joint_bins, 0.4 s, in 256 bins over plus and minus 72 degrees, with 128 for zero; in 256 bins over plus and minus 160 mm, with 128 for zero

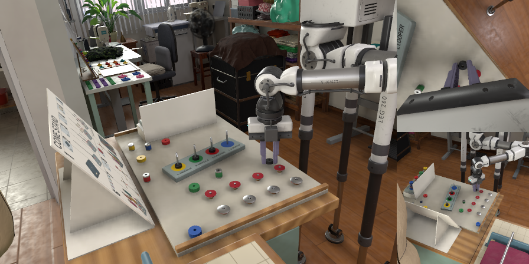R joints -88 96 90 141 86 85 72, 532 89 34, 0 0 -100, -82 58 0, 20. Torso joints 627. Base. Camera 1040 666 501, -41 -80 -44, -86 50 -10

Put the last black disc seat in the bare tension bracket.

149 134 118 127 117 130 107 0 128 128 128 128
